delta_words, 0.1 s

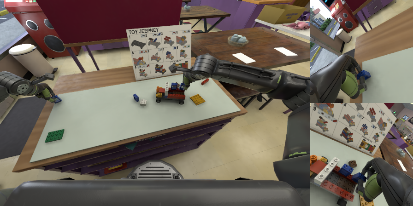R 162 394 424, 0 100 3, 11 -3 99, 3, tips 18 33 106, 18 58 108, 6 45 63, -10 43 56, -22 42 51. L -559 442 374, 0 100 0, 59 0 -81, 4, tips 18 -32 106, 18 -59 107, 6 -43 73, -10 -40 65, -22 -39 58. Base. Head 0 52. Camera 476, 0 79 62, 100 0 0

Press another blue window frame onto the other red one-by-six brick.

R down 5 near 2 tipnear 1 tipright 2 close 3t500508497i502490495m500500500r500500501l500500500 L right 0 tipaway 0 close 4t500495499i501504498m500500497r500500497l501500498
